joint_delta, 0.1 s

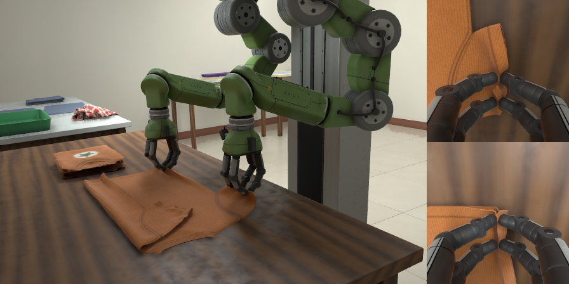R joints -8 -51 79 79 130 134 -52, 358 -158 803, 0 0 -100, -98 -17 0, 0, tips 18 -8 145, 18 9 144, -18 8 145, -18 -8 145. L joints -17 -62 51 121 56 -142 82, 227 153 813, 0 0 -100, -98 -17 0, 0, tips 18 8 145, 18 -8 145, -18 -8 145, -18 9 145. Torso joints 658. Base. Camera 592 994 1156, -32 -92 -24, -94 34 -5

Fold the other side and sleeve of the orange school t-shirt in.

R499502511493492511493499t500512494i500483492m500482490r500518491 L510501527495538450529499t500487493i500519491m500519491r500481491 B500500500
